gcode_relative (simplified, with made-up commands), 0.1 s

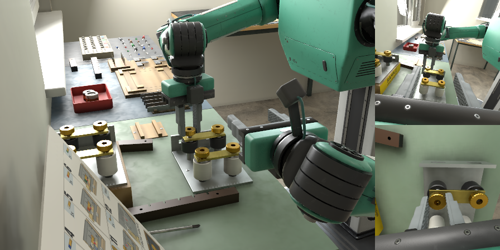R 564 139 86, 0 1 -100, -100 -9 0, 28. L 569 437 230, -10 -99 -5, -100 10 1, 58. Base. Camera 879 964 504, -32 -85 -42, -93 36 -3

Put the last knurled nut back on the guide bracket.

T1 G91 G1 X0.0 Y-0.4 Z-0.5 A0.0 B0.0 C6.3 S0.2
